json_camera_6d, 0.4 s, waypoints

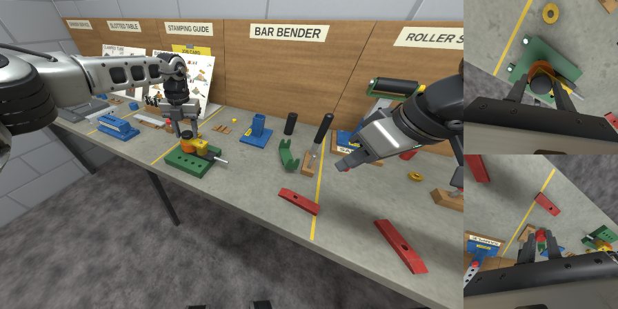R 242 19 320, -11 48 87, -95 21 -23, 21. L -157 -70 541, 0 75 66, 100 6 -7, 51. Base. Head -3 42. Camera 412, 0 -74 -67
{"right": {"position": [0.242, 0.019, 0.320], "rotation": [0.294, 0.851, -0.435, -0.950, 0.208, -0.233], "gripper": 0.021}, "left": {"position": [-0.157, -0.070, 0.541], "rotation": [0.092, -0.662, 0.744, 0.996, 0.058, -0.072], "gripper": 0.051}, "base": [0.000, 0.000, 0.000], "head": [-0.053, 0.733]}

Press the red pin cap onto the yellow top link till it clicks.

{"right": {"position": [0.242, 0.019, 0.320], "rotation": [0.294, 0.851, -0.435, -0.950, 0.208, -0.234], "gripper": 0.000}, "left": {"position": [-0.157, -0.070, 0.541], "rotation": [-0.717, -0.462, 0.522, 0.697, -0.478, 0.535], "gripper": 0.051}, "base": [0.000, 0.000, 0.000], "head": [-0.054, 0.733]}
